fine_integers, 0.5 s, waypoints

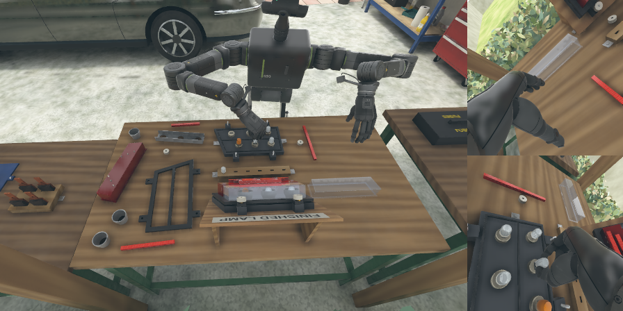R 479 -80 68, 0 0 -100, 37 93 0, 7, tips 15 31 124, 15 61 125, 6 46 63, -10 43 56, -22 41 51. L 463 300 136, 0 0 -100, -100 1 0, 96, tips 15 12 123, 21 -106 124, 4 -106 125, -13 -107 122, -28 -104 102. Base. Camera 1169 -103 783, -63 -7 -77, -10 100 -1
47935,-7969,6844,-5951,-30832,-11,681,1494,3136,12412,1546,6084,12520,614,4551,6312,-1034,4271,5604,-2178,4136,5127,46313,30006,13623,22097,-22286,18,9600,1508,1199,12309,2108,-10566,12423,399,-10620,12529,-1252,-10688,12155,-2813,-10439,10221,0,0,0

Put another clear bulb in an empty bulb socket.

47927,-7968,5745,-5958,-30845,-23,0,1588,4495,12029,1743,4726,12060,606,4499,6331,-1048,4239,5596,-2136,4138,5139,46299,30023,13631,22095,-22282,25,9600,1508,1199,12309,2108,-10566,12423,399,-10620,12529,-1252,-10689,12155,-2813,-10439,10221,0,0,0
